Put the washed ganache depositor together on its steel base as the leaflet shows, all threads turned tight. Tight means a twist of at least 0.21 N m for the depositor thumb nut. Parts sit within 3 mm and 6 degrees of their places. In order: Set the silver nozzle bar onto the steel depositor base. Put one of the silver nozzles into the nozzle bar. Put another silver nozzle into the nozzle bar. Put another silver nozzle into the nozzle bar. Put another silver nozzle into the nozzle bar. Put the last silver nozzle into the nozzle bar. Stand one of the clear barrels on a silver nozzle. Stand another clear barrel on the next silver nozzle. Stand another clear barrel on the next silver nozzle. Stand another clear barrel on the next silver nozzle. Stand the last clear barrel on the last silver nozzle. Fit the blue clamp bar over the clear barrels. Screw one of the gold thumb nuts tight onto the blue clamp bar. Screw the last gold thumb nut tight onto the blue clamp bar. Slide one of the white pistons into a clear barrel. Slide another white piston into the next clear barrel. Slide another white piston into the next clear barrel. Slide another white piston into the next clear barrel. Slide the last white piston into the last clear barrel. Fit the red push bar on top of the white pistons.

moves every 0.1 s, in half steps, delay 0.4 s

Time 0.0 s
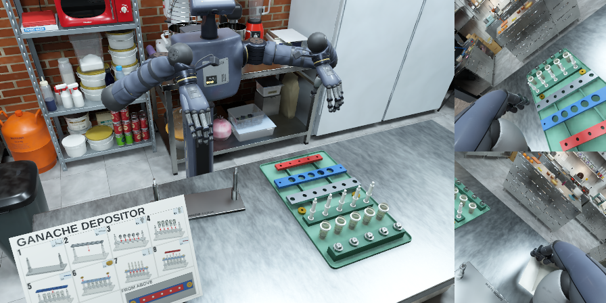C537 R484644466500600500545500411096t515488623i521606624m504606625r487607622l472604602e409641506 L595656534500600500455500589096t515512623i521394624m504394625r487393622l472396602e618648618

hold
R500494500 L500496500
R500482500e500484500 L500482500e500484500
R500468500e498466500 L500466500e500466502
R500456502e498454500 L500454502e500454502
R498448502e502450500 L498448502e500452498
R500452502e504458498 L500452500e500458496
R500458500e502462498 L500458500e500462498
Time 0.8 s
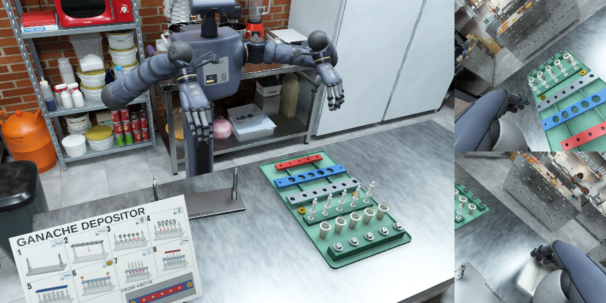C537 R484641465500600500545500411096t515488623i521606624m504606625r487607622l472604602e409639506 L595653534500600500455500589096t515512623i521394624m504394625r487393622l472396602e618646617

R502458498e500458500 L500460500e500458500
R500460500e500460500 L500462500e500460500
R500462502e500462500 L500462500e500462500
R500468502e496464502 L498468500e500464504
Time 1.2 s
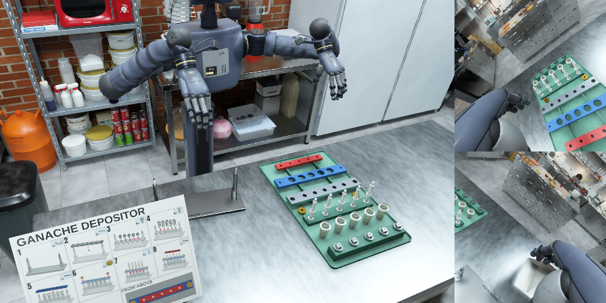C537 R484630466500600500545500411096t515488623i521606624m504606625r487607622l472604602e409629506 L595642534500600500455500589096t515512623i521394624m504394625r487393622l472396602e618636617

R500482500e494476502 L500482500e502476506
hold
L500500500
hold
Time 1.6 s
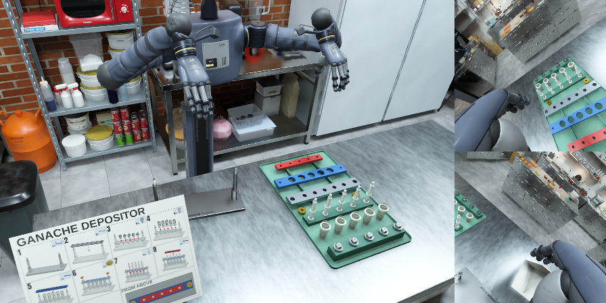C537 R484621466500600500545500411096t515488623i521606624m504606625r487607622l472604602e409620506 L595634534500600500455500589096t515512623i521394624m504394625r487393622l472396602e618628617

hold
hold
hold
Li501500500r500511501l500502501
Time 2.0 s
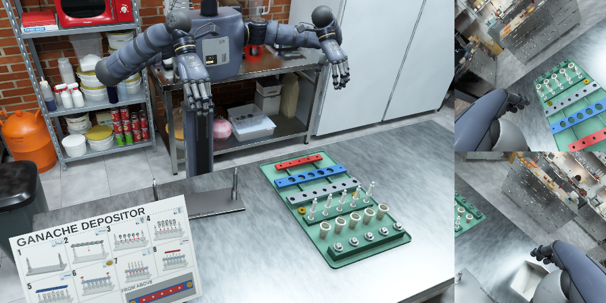C537 R484620465500600500545500411096t515488623i521606624m504606625r487607622l472604602e409617506 L595633534500600500455500589096t515512623i521394624m504394625r487393622l472396602e618625618

Li502500500m501500500r500542494l502524507
Li502500500m502500500r502563467l506554496
Lr503549448l507560468
Ll505537455
Ll501510466
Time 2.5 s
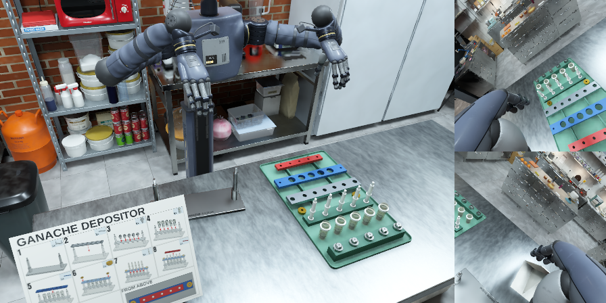C537 R484620466500600500545500411096t515488623i521606624m504606625r487607622l472604602e409617506 L595633534500600500455500589096t515512623i521394624m504394625r488396622l472396603e618625617

Ll500500486
Lr500500498l500498495
R491504516 Lr500499496l500499497
R476508543
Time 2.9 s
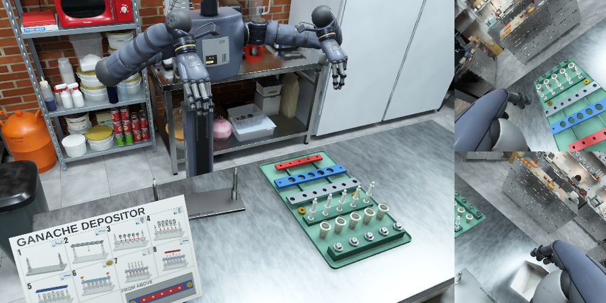C537 R484620466500600500545500411096t515488623i521606624m504606625r487607622l472604602e409617506 L595633534500600500455500589096t515512623i523394624m506394625r490460574l479462576e618625617

R463512568 Lr500500498
R454514586 Lr500500499
R449516594
R449518596
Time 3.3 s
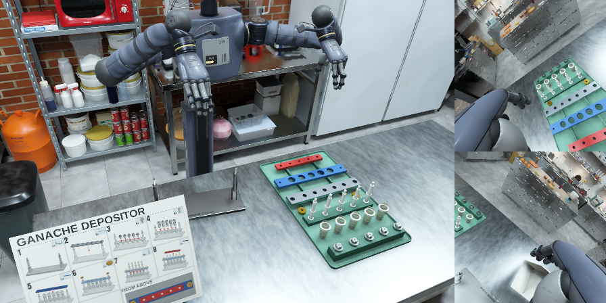C537 R483621467500600500545500411096t515488623i521606624m504606625r487607622l472604602e408617506 L595633534500600500455500589096t515512623i523394624m506394625r490460569l479461561e618625617

R451518594
R453518592
R458516582
R465512566
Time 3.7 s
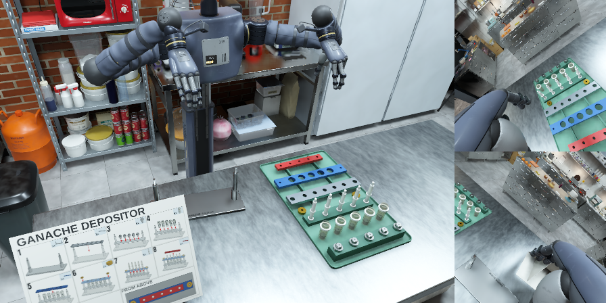C537 R474624484500600499545499410096t515488623i521606624m504606625r487607622l472604602e395619512 L595632534500600500455500589096t515512623i523394624m506394625r490460566l478461560e618625617

R478508541
R491502516
R500500502
hold
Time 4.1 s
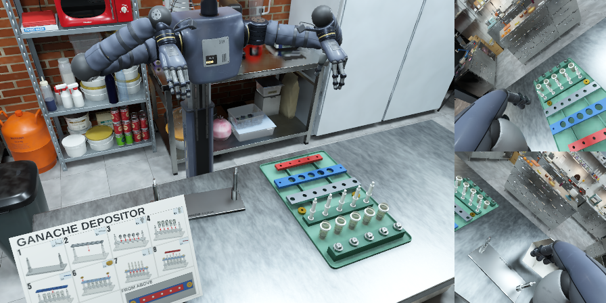C537 R464628504500600499545499410096t515488623i521606624m504606625r487607622l472604602e382620521 L595633534500600500455500589096t515512623i523394624m506394625r490460566l478461560e618625617

hold
B500500503
B500500511
B500500523
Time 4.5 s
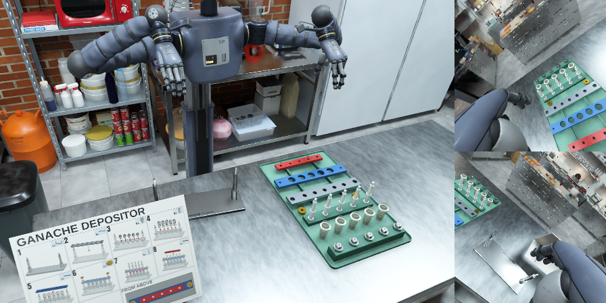C537 R461629509500600500545500410096t515488623i521606624m504606625r487607622l472604602e379620524 L595632534500600500455500589096t515512623i523394624m506394625r490460566l478461560e618625617

L504500502 B500500535
R506498500 B500500545
B500500553
L502500504 B500500561
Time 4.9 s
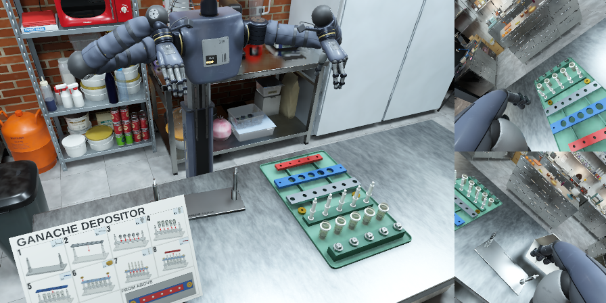C537 R462629509500600500546500411096t515488623i521606624m504606625r487607622l472604602e380620523 L596632536500600500454500589096t515512623i523394624m506394625r490460566l478461560e618625619

R500500502 B500500567
B500500572
B500500576
B500500578
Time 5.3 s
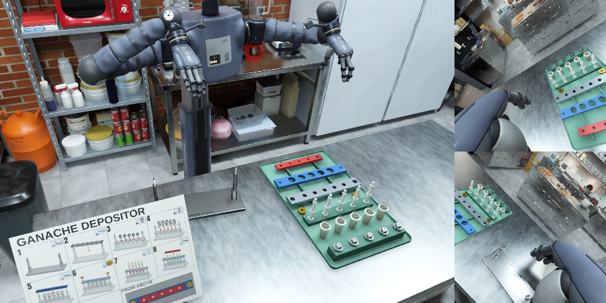C537 R478629508500600500557500418096t515488623i521606624m504606625r487607622l472604602e395619511 L607632552500600500443500582096t515512623i523394624m506394625r490460566l478461560e617624638

B500500577
L500500502 B500500575
B500500572
B500500566
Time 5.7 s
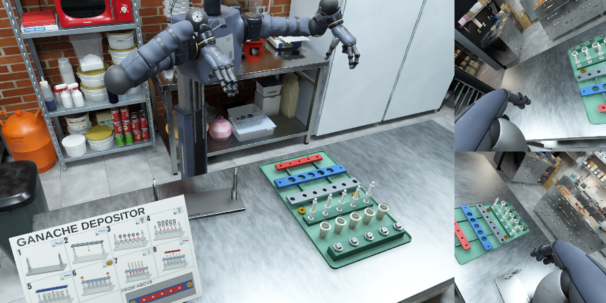C537 R503629510500600500574500432096t515488623i521606624m504606625r487607622l472604602e422619495 L619632582500600500426500568096t515512623i523394624m506394625r490460566l478461560e611625668

B500500559
B500500552
B500500543
L498500496 B500500532
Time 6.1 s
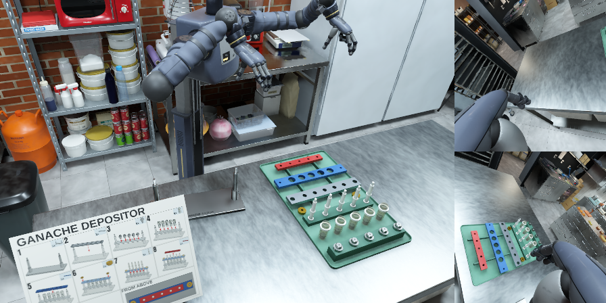C537 R529629519500600500587500451096t515488623i521606624m504606625r487607622l472604602e453619485 L626633615500600500413500549096t515512623i523394624m506394625r490460566l478461560e598625697

R498500498 B500500521
B500500510
R496500496 L500498496 B505500503
B516500500
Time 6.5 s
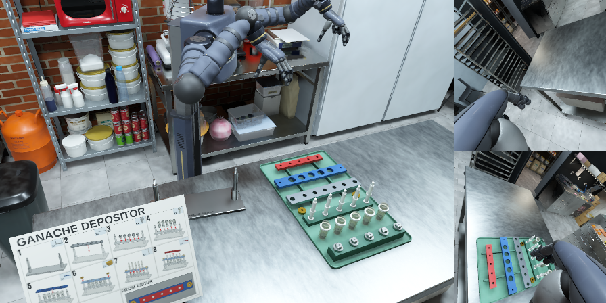C537 R545629529500600500594500466096t515488623i521606624m504606625r487607622l472604602e476619483 L625633640500600500406500534096t515512623i523394624m506394625r490460566l478461560e584625716

B530500500
B542500500
B551500500
B558500500
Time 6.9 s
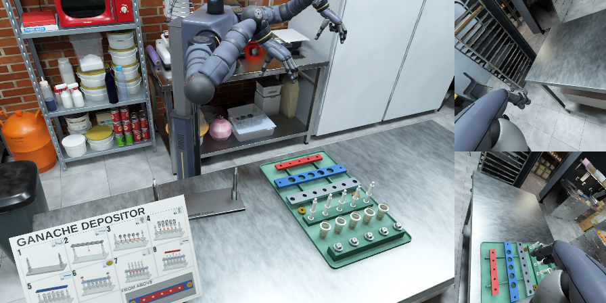C537 R549629531500600500595500470096t515488623i521606624m504606625r487607622l472604602e482619483 L625632645500600500405500530096t515512623i523394624m506394625r490460566l478461560e581625719

B560500501
R498500500 B558500501
B553500501
B544500501
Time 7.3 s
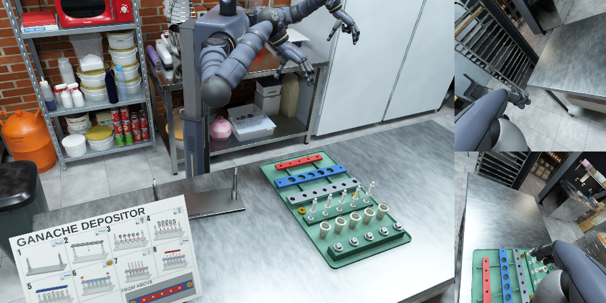C537 R566629526500600500595500470096t515488623i521606624m504606625r487607622l472604602e498619478 L641632640500600500405500530096t515512623i523394624m506394625r490460566l478461560e598625714

B533500501
B519500500
B506500499
B500500494
